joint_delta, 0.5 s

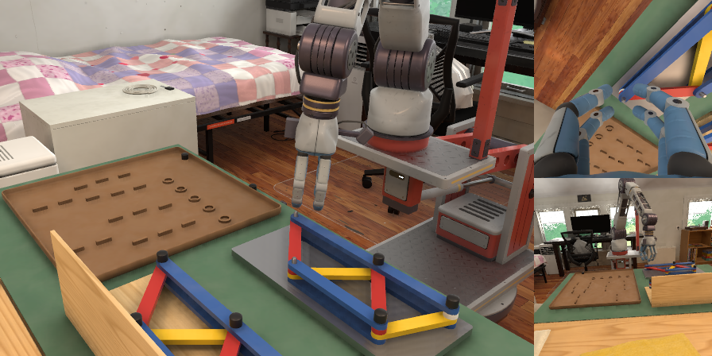R joints -24 26 110 -7 42 -16, 800 193 91, 6 -6 -100, 71 71 0, 28, tips 18 -22 147, 18 22 147, -18 22 147, -18 -22 147. Torso joints 291. Base. Camera 1381 802 508, -57 -71 -42, -78 62 1

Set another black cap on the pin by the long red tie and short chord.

R610436615472400209499t500500500i500499500m500500500r500500500
